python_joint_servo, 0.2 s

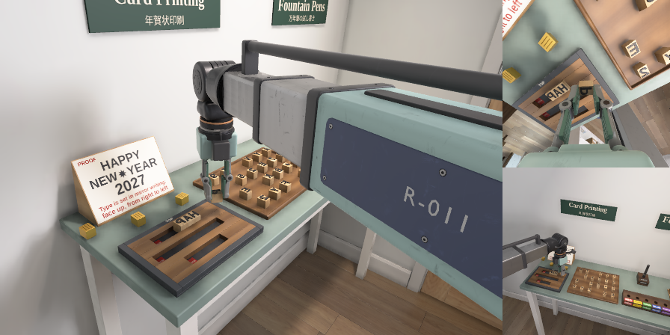R joints 69 87 96 96 0 -87 10, 279 -611 71, 0 -1 -100, -98 -19 0, 23. Torso joints 665. Base. Camera 294 6 434, -12 -89 -44, -99 11 5
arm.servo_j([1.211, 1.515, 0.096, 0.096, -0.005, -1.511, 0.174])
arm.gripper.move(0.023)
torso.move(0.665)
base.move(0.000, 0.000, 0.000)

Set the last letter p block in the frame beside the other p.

arm.servo_j([1.137, 1.514, 0.091, 0.091, 0.002, -1.516, 0.692])
arm.gripper.move(0.000)
